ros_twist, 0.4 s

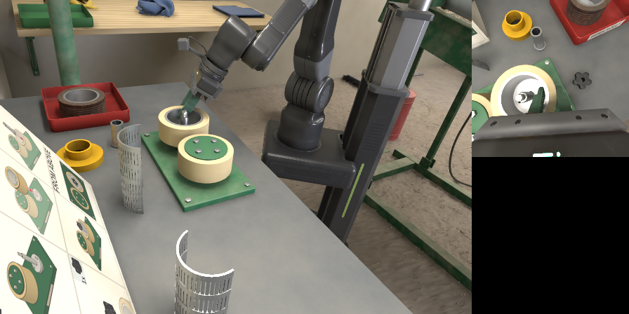R 393 287 85, 48 13 -87, 26 -96 0, 23. Camera 205 1061 494, 4 -83 -56, -99 -13 11

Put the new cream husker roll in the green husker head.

twist: {linear: {x: 0.001, y: 0.001, z: -0.013}, angular: {x: 0.00, y: 0.00, z: 0.00}}
gripper: {position: 0.000}
